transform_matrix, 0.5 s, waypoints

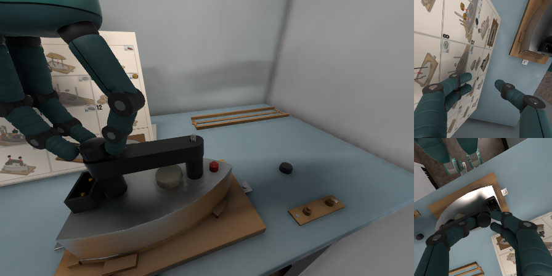R 329 85 149, -1 0 -100, 24 97 0, 25, tips 0 -21 145, 12 21 147, -12 20 147. L 476 242 191, 0 0 -100, -93 -36 -1, 40, tips 0 30 146, 12 -27 146, -12 -28 147. Base. Head -8 32. Camera 196 -12 225, 84 -12 -53, -14 -99 0
right matrix: -0.972 0.236 -0.006 0.329 0.236 0.972 0.001 0.085 0.006 0.000 -1.000 0.149; gripper: 0.025; thumb: 0.000 -0.021 0.145; index: 0.012 0.021 0.147; middle: -0.012 0.020 0.147
left matrix: 0.359 -0.933 0.004 0.476 -0.933 -0.359 0.004 0.242 -0.003 -0.005 -1.000 0.191; gripper: 0.040; thumb: 0.000 0.030 0.146; index: 0.012 -0.027 0.146; middle: -0.012 -0.028 0.147
base: 0.000 0.000 0.000
head: -0.140 0.558

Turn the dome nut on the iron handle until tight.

right gripper: 0.002; thumb: 0.000 -0.012 0.142; index: 0.012 0.011 0.144; middle: -0.012 0.011 0.144
left matrix: 0.359 -0.933 0.004 0.476 -0.933 -0.359 0.005 0.242 -0.003 -0.005 -1.000 0.191; gripper: 0.041; thumb: 0.000 0.030 0.145; index: 0.012 -0.028 0.146
head: -0.141 0.556
